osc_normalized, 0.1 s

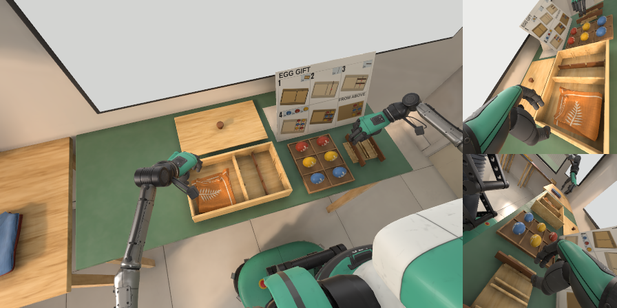R 489 -342 66, 0 10 -99, 1 99 10, 22, tips 15 28 124, 24 65 125, 6 65 125, -10 40 66, -22 39 60. L 481 338 172, 0 0 -100, -72 70 1, 42, tips 15 -18 124, 24 -75 125, 7 -75 125, -10 -40 66, -21 -39 60. Base. Camera 157 303 909, 44 -14 -89, -28 -96 1

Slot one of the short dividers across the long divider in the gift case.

[0.004, 0.001, -0.057, 0.007, -0.007, -0.021, 0.55, 0.000, 0.000, 0.000, 0.000, 0.000, 0.000, 0.000, 0.000, 0.000, 0.000, 0.000, 0.000, 0.000, 0.000, 0.000, 0.000, 0.000, 0.000, 0.000, 0.000, 0.000, 0.12, 0.000, 0.000, 0.000, 0.000, 0.000, 0.000, 0.000, 0.000, 0.000, 0.000, 0.000, 0.000, 0.000, 0.000, 0.000, 0.000, 0.000, 0.000]
